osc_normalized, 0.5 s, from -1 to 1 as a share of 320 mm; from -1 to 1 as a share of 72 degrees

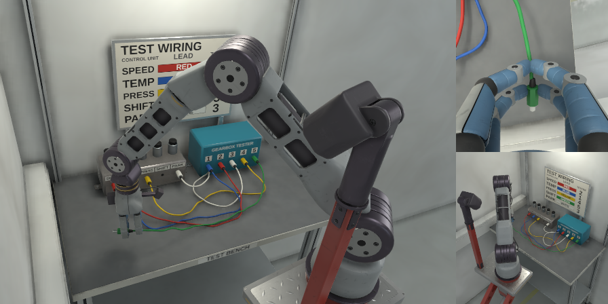R 634 360 92, -2 -5 -100, -94 35 0, 0, tips 18 -6 147, 18 4 147, -18 13 145, -18 -12 145. Base. Camera -125 626 905, 67 -49 -56, -53 -84 10

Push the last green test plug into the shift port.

[0.186, -0.233, 0.004, -0.005, 0.003, -0.460, 1.00, 0.000, 0.000, 0.000, 0.000, 0.000, 0.000, 0.000, 0.000, 0.000, 0.000, 0.000, 0.000, 0.000, 0.000, 0.000]
